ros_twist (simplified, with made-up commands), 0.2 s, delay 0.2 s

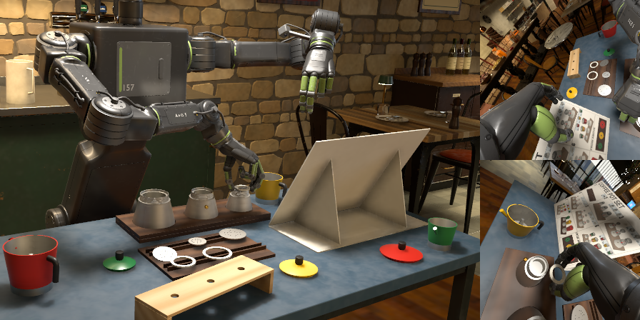R 334 173 95, 3 3 -100, 50 87 4, 39, tips 15 19 125, 24 73 126, 6 73 126, -10 40 65, -21 39 58. L 471 254 332, -1 0 -100, -64 77 1, 63, tips 15 -7 125, 24 -86 125, 7 -86 125, -10 -40 66, -22 -39 60. Base. Camera 1501 -795 567, -75 61 -26, 62 78 6

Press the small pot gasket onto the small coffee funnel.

right_twist: {linear: {x: -0.036, y: 0.023, z: -0.012}, angular: {x: -0.01, y: 0.00, z: 0.17}}
right_gripper: {position: 0.037}
right_thumb: {thumb_x: 0.000, thumb_y: 0.000, thumb_z: 0.000}
right_index: {index_x: 0.000, index_y: 0.000, index_z: 0.000}
right_middle: {middle_x: 0.000, middle_y: 0.000, middle_z: 0.000}
right_ring: {ring_x: 0.000, ring_y: 0.000, ring_z: 0.000}
right_little: {little_x: 0.000, little_y: 0.000, little_z: 0.000}
left_twist: {linear: {x: 0.000, y: 0.000, z: 0.000}, angular: {x: 0.00, y: 0.00, z: 0.00}}
left_gripper: {position: 0.063}
left_thumb: {thumb_x: 0.000, thumb_y: 0.000, thumb_z: 0.000}
left_index: {index_x: 0.000, index_y: 0.000, index_z: 0.000}
left_middle: {middle_x: 0.000, middle_y: 0.000, middle_z: 0.000}
left_ring: {ring_x: 0.000, ring_y: 0.000, ring_z: 0.000}
left_little: {little_x: 0.000, little_y: 0.000, little_z: 0.000}
cmd_vel: {linear: {x: 0.000, y: 0.000}, angular: {z: 0.00}}
